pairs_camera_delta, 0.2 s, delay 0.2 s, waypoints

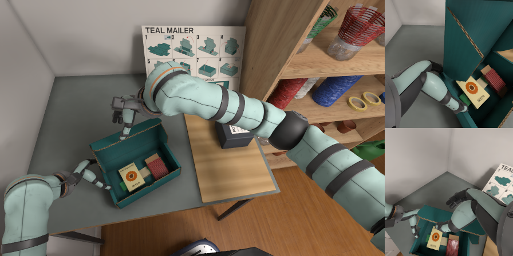R -174 -1 455, -51 74 44, -42 -66 62, 48, tips 12 9 104, 18 69 105, 3 70 105. L -260 142 585, 63 38 67, 37 61 -70, 81, tips 14 10 102, 18 -88 104, 4 -88 105. Base. Camera 654, 11 -56 -82

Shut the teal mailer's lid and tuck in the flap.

R: position x=-12 y=-8 z=+12 rotation rx=-16.1 ry=-1.7 rz=-1.8 grip=-1 thumb thumb_x=+0 thumb_y=+0 thumb_z=+0 index index_x=+0 index_y=+0 index_z=+0 middle middle_x=+0 middle_y=+0 middle_z=+0 | L: position x=-1 y=+2 z=+3 rotation rx=+0.5 ry=-0.3 rz=+0.3 grip=-11 thumb thumb_x=-9 thumb_y=-7 thumb_z=+0 index index_x=+0 index_y=+1 index_z=+0 middle middle_x=+0 middle_y=+0 middle_z=+0 | base forward=+0 left=+0 turn_left=+0.0
